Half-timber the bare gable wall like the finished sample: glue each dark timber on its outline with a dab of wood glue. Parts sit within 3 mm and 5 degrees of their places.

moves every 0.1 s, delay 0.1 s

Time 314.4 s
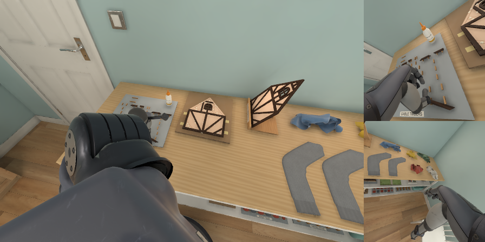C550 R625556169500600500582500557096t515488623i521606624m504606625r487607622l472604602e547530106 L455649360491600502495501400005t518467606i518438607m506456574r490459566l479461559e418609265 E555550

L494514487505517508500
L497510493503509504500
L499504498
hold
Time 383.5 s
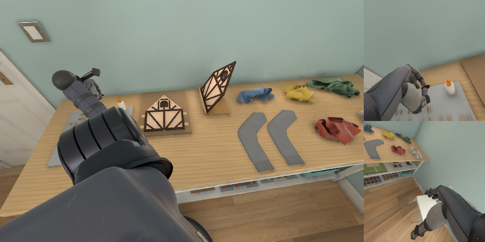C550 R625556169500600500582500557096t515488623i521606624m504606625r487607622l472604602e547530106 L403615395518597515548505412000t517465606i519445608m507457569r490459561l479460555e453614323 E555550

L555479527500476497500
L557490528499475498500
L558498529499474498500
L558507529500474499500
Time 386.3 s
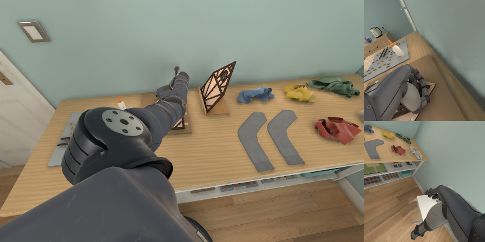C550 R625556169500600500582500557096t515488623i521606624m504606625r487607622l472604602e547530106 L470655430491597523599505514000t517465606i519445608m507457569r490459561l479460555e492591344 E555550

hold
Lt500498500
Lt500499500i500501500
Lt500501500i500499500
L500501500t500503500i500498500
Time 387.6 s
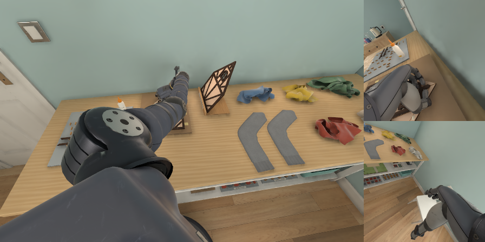C550 R625556169500600500582500557096t515488623i521606624m504606625r487607622l472604602e547530106 L471653430494597523599503514007t518471606i519441608m507457569r490459561l479460555e493592343 E555550

L512497502501502493500t500497500m500500504l500501502
L509501502501501495500t500498500m500500504l500501503
L504502501t500499500i500499500r500500502l500501503
L500504500m500500502r500500502l500500502
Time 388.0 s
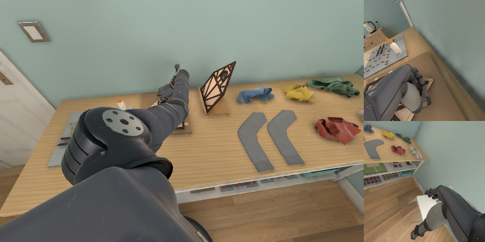C550 R625556169500600500582500557096t515488623i521606624m504606625r487607622l472604602e547530106 L475654430500597524599497513006t518468606i518438608m507457572r490459563l478461558e494593342 E555550

L500504500r500500502
Ll501500501
L500502500r500501501
Lr500501501
hold
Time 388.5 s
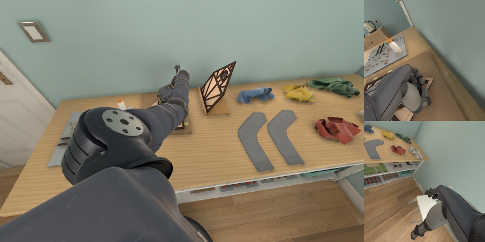C550 R625556169500600500582500557096t515488623i521606624m504606625r487607622l472604602e547530106 L475654431500597524599497513005t518468606i518439607m507457574r490460566l479461560e494593343 E555550

L500501499
L498494496500501500500i500499501
L494487492500503500500i499498501
L488485485500508500500i500499500
L483487478500513500500
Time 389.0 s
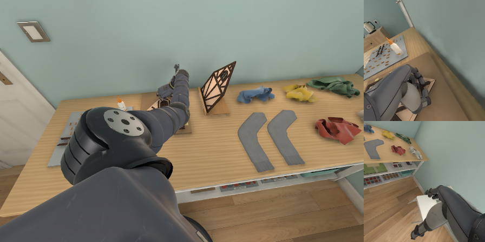C550 R625556168500600500582500557096t515488623i521606624m504606625r487607622l472604602e547530105 L473651428501597524600497509006t518468606i518437608m507457574r490460566l479461560e496600336 E555550

L475491470500517500500i500501500
L466492466500519500500
L458494461500521500500
L452494459501522501500
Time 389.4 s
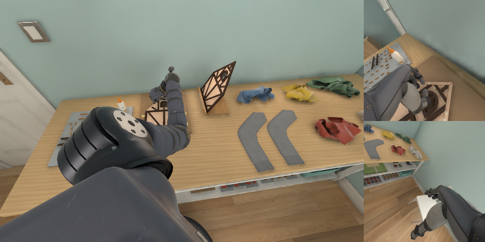C550 R625556169500600500582500557096t515488623i521606624m504606625r487607622l472604602e547530106 L461647415508597523599496483006t518468606i518438608m507457574r490460566l479461560e493616318 E555550

L449496458501522501500
L447497459501521501500e460523461
L447498460501521501500e454518462
L446499461501521501500e451512463
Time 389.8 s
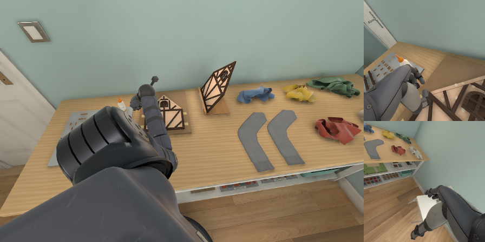C550 R625556169500600500582500557096t515488623i521606624m504606625r487607622l472604602e547530106 L439646396513597521588498453006t518468606i518438608m507457574r490460566l479461560e476626300 E555550

L445500462501521501500e449507464
L445500464501520501500e447502465
L445501465501520501500
L444502466501520502500
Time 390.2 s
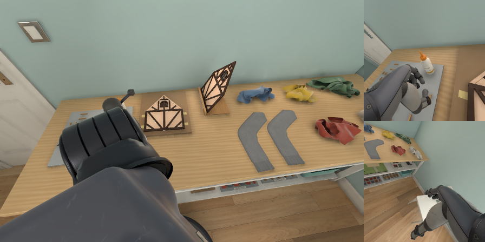C550 R625556169500600500582500557096t515488623i521606624m504606625r487607622l472604602e547530106 L412646378518597517567501425006t518468606i518438608m507457574r490460566l479461560e453627285 E555550

L443503468501520502500
L442503469501520502500
L442504471501521502500e454478483
L443505474501521502500e458476492
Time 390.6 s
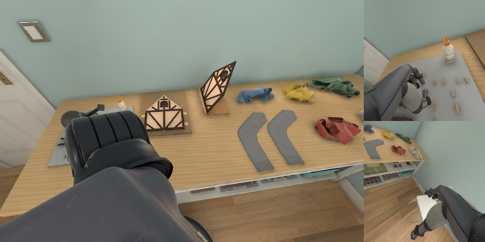C550 R625556169500600500582500557096t515488623i521606624m504606625r487607622l472604602e547530106 L390647366519597512545503411006t518468606i518438608m507457574r490460566l479461560e432619274 E555550

L447507479501519502500e462475500
L454509484501517502500
L465511489501513502500
L476510494501508502500
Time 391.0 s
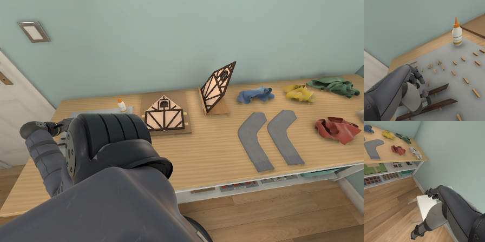C550 R625556169500600500582500557096t515488623i521606624m504606625r487607622l472604602e547530106 L368650357519598509519505402006t518468606i518438608m507457574r490460566l479461560e417609276 E555550

L489506497500504501500
L497502499
hold
hold
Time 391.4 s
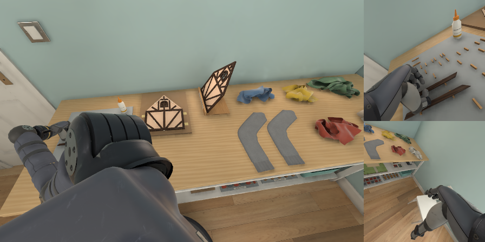C550 R625556169500600500582500557096t515488623i521606624m504606625r487607622l472604602e547530106 L364653356519598508513506401006t518468606i518438608m507457574r490460566l479461560e415607277 E555550

L501503499
L501505498500499501500
L501507498
L501506499
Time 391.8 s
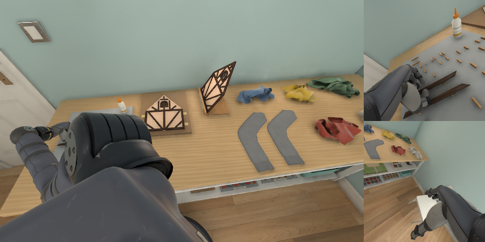C550 R625556169500600500582500557096t515488623i521606624m504606625r487607622l472604602e547530106 L364655355518598508514506401006t518468606i518438608m507457574r490460566l479461560e416608277 E555550

hold
L500502500
hold
L500501500
Lt500496501i501505500
Lt500495500
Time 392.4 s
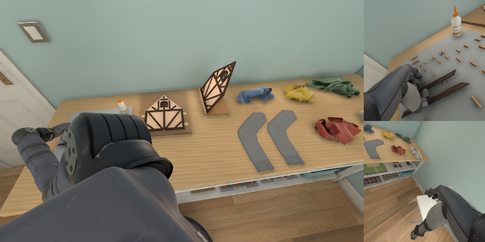C550 R625556169500600500582500557096t515488623i521606624m504606625r487607622l472604602e547530106 L364655355518598508514506401006t518468606i518438608m507457574r490460566l479461560e416608277 E555550

Li501505500
Li500505500
Li500505500
Lt500502499i500502498
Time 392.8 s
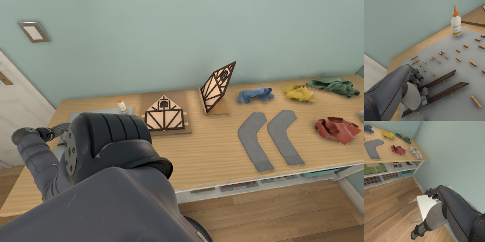C550 R625556169500600500582500557096t515488623i521606624m504606625r487607622l472604602e547530106 L364655355517598508514506401000t518465607i518444609m507457574r490460566l479461560e416608277 E555550

Lt500500499m500499498r500500498l500500498
Lt500498499i501503498m500500497r500500497l500500497
Lt500497499m500500497
Lm500500497r500500497l500499498
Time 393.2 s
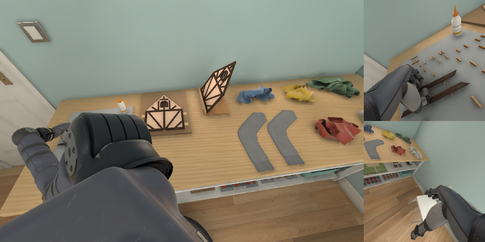C550 R625556169500600500582500557096t515488623i521606624m504606625r487607622l472604602e547530106 L364655355518598508514506401000t518465606i519445608m507457571r490460563l479461557e416608277 E555550

Lr500499498l500499498
L500500500m500500498
L502494500r500499499
L505486501500499500500
L515478503500497500500
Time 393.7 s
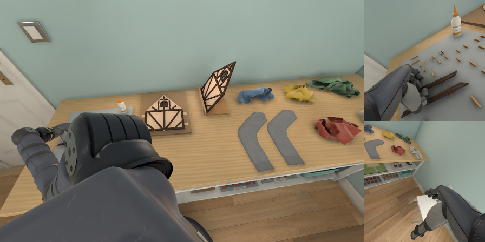C550 R625556169500600500582500557096t515488623i521606624m504606625r487607622l472604602e547530106 L365654355518598508514506401000t518465606i519445608m507457569r490459561l478460555e417608276 E555550

L526474505500494499500
L537474510500489499500e521516489
L545476515501484499500e529521494
L551480521501481499500e533522500
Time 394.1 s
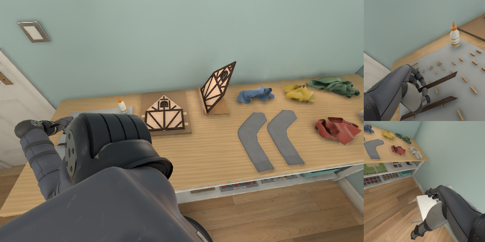C550 R625556169500600500582500557096t515488623i521606624m504606625r487607622l472604602e547530106 L377643359517598510527506404000t518465606i519445608m507457568r490459561l478460555e425615271 E555550

L555484526500481499500e535521509
L557488530500481499500e538521519
L556491531501481499500e541519526
L555494533500481499500
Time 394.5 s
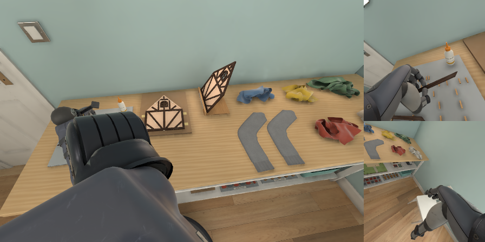C550 R625556169500600500582500557096t515488623i521606624m504606625r487607622l472604602e547530106 L401637370514598516553506415000t518465606i519445608m507457568r490459561l478460555e442624278 E555550

L555497535500481499500
L553500537500482499500
L552503539500483500500
L550507540500484500500
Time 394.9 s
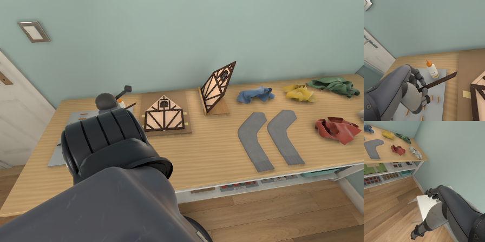C550 R625556169500600500582500557096t515488623i521606624m504606625r487607622l472604602e547530106 L424636386511597520574505433000t518465606i519445608m507457568r490459561l478460555e461627293 E555550

L549510541500486500500
L546515542500489500500
L542519543500492500500e525489530
L534522539
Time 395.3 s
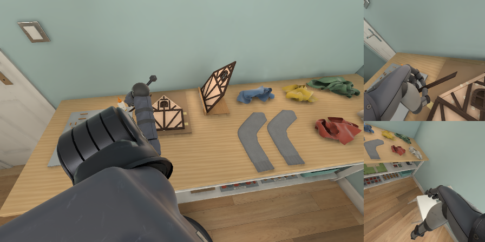C550 R625556169500600500582500557096t515488623i521606624m504606625r487607622l472604602e547530106 L445641404507597521586505449000t518465606i519445608m507457568r490459561l478460555e477624308 E555550

L526523533
L517522523
L510518515
L504510507
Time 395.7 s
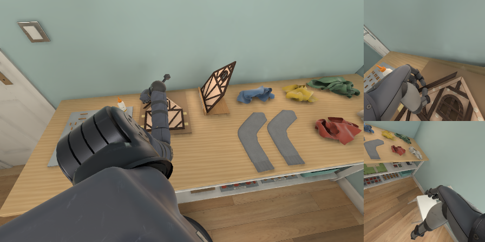C550 R625556169500600500582500557096t515488623i521606624m504606625r487607622l472604602e547530106 L456650416506598521587505450000t518465606i519445608m507457568r490459561l478460555e480620314 E555550

L501503502
hold
hold
L500503499
L500506499501500499500
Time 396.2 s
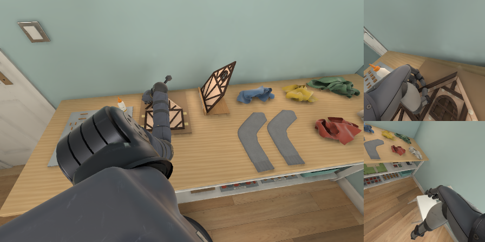C550 R625556169500600500582500557096t515488623i521606624m504606625r487607622l472604602e547530106 L456652418507597522587505450000t518465606i519445608m507457568r490459561l478460555e480620315 E555550

L500507499
L500506500500500500500
L499504500
L499502500
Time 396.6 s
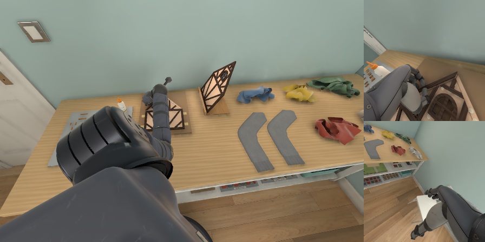C550 R625556169500600500582500557096t515488623i521606624m504606625r487607622l472604602e547530106 L457655418507597522587505450000t518465606i519445608m507457568r490459561l478460555e480620314 E555550

hold
L500499500
L501499498
L501499497
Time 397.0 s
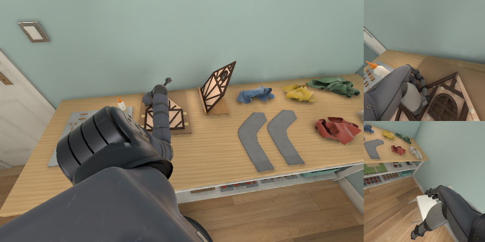C550 R625556169500600500582500557096t515488623i521606624m504606625r487607622l472604602e547530106 L456655417507597522587505450000t518465606i519445608m507457568r490459561l478460555e480620314 E555550

L501501498t501497499
L501502499
Lt501498499
hold
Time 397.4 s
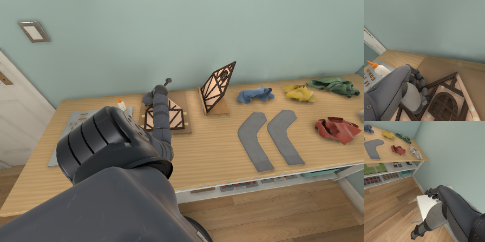C550 R625556169500600500582500557096t515488623i521606624m504606625r487607622l472604602e547530106 L457655417507597522587505450000t518465606i519445608m507457568r490459561l478460555e480621314 E555550

hold
Lt500499500i500501500
Lt500499500i500500501
Lt500502500i500498500
Lt500503501i500497500
Lt500505501i500495500
L500500500t500504501
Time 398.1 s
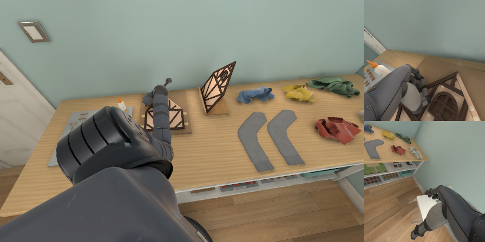C550 R625556169500600500582500557096t515488623i521606624m504606625r487607622l472604602e547530106 L457655417507597522587505450003t518467606i519442608m507457568r490459561l478460555e480621314 E555550

Lt500505501
Lt500504500
L501499500
L502496500500500499500
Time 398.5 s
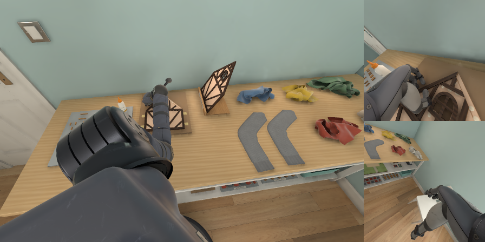C550 R625556169500600500582500557096t515488623i521606624m504606625r487607622l472604602e547530106 L457655417508597522587504450008t518471606i519439609m507457568r490459561l478460555e480621313 E555550

L505495498499501497500
L509496495497502495500t499498500i499498499m500500502r500500502l500500501
L509499494496501495500t499496500m500500504l500500502
L505501497498500497500i499499500m500500504
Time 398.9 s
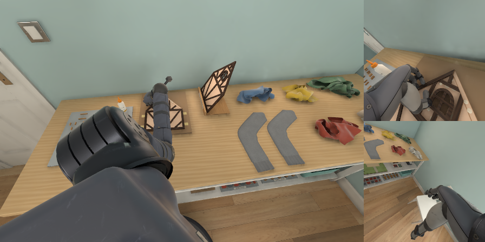C550 R625556169500600500582500557096t515488623i521606624m504606625r487607622l472604602e547530106 L460653415513597518586498449008t518470606i518438608m507457570r490459562l478460556e482620314 E555550

L501503499m499500503r500500502l500500502
L500504500m499500502
L500504500r500500502
Ll501500501
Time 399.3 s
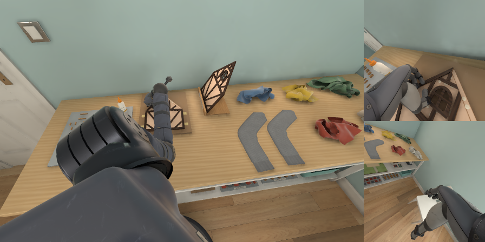C550 R625556169500600500582500557096t515488623i521606624m504606625r487607622l472604602e547530106 L460654415514597518586497449005t517468606i518438608m506457573r490459564l478460558e482620313 E555550

Lr500501501
Lr500501501l500501501
Ll500501501
L499498499
L496490497
L488482492500494500500
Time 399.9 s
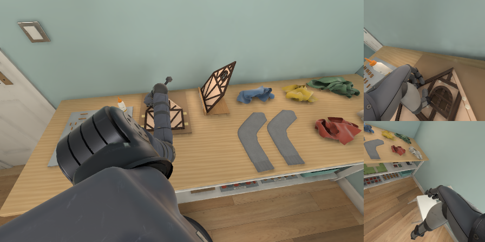C550 R625556169500600500582500557096t515488623i521606624m504606625r487607622l472604602e547530106 L460654414514597518586497449005t517468606i518438608m506457574r490460566l479461560e482621313 E555550

L478479483501484501500
L468481475501475502500
L459484469500469502500
L454488466500466503500e500500500
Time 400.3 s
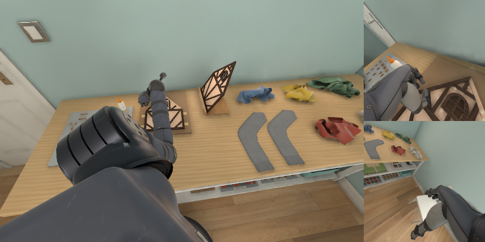C550 R625556169500600500582500557096t515488623i521606624m504606625r487607622l472604602e547530106 L449645406507597522596499474005t517468606i518438608m506457574r490460566l479461560e484621312 E555550

L451492464500466503500e496500501
L450494463501466503500e494499503
L450495463501467503500
L449497463500468503500
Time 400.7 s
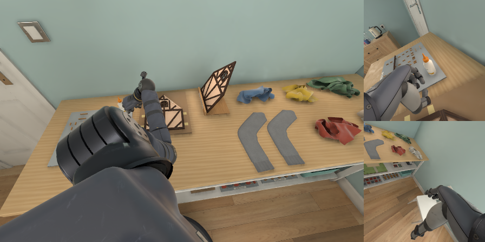C550 R625556169500600500582500557096t515488623i521606624m504606625r487607622l472604602e547530106 L428642391492597523597502524005t517468606i518438608m506457574r490460566l479461560e482621313 E555550

L449499464500468503500
L449501464500468503500
L449503464500468503500
L450504464500468503500e473494514
